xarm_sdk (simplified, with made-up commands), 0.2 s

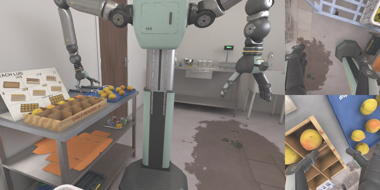R -24 -550 121, -24 16 -96, -78 56 28, 68, tips 0 -44 145, 23 102 129, 0 42 146, -23 102 129. L 431 364 259, 0 0 -100, 0 -100 0, 126, tips 0 76 145, 23 -74 147, 0 -74 147, -23 -74 147. Base. Camera 1098 89 421, -95 -17 -27, -18 98 2
right.set_servo_cartesian([-24.1, -549.7, 120.7, 163.5, -0.7, -125.6])
right.set_gripper_position(457)
right.move_thumb(0.0, -43.8, 144.9)
right.move_index(23.0, 102.4, 129.4)
right.move_middle(0.0, 41.7, 146.3)
right.move_ring(-23.0, 102.1, 129.5)
left.set_servo_cartesian([431.2, 364.5, 259.5, 180.0, 0.1, 0.0])
left.set_gripper_position(850)
left.move_thumb(0.0, 75.7, 144.9)
left.move_index(23.0, -74.1, 146.5)
left.move_middle(0.0, -74.1, 146.5)
left.move_ring(-23.0, -74.1, 146.5)
base.move(0.0, 0.0, 0.0)

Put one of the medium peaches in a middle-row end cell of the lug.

right.set_servo_cartesian([-35.5, -530.1, 120.1, 163.1, -0.8, -116.6])
right.set_gripper_position(463)
right.move_thumb(0.0, -44.3, 144.9)
right.move_index(23.0, 101.8, 129.9)
right.move_middle(0.0, 41.3, 146.3)
right.move_ring(-23.0, 101.8, 129.8)
left.set_servo_cartesian([431.1, 364.6, 259.4, 179.9, 0.0, 0.0])
base.move(0.1, 0.1, 0.0)
